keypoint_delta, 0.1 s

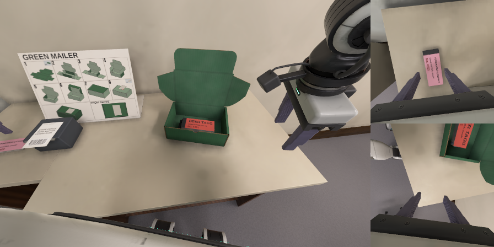R 272 266 210, 28 95 13, 15 -17 97, 74. L -712 388 266, 0 100 0, -18 0 98, 81. Base. Camera 438, 0 74 67, 100 0 0

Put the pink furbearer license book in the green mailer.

R500500500 L501532498500500502500500502 B500500500
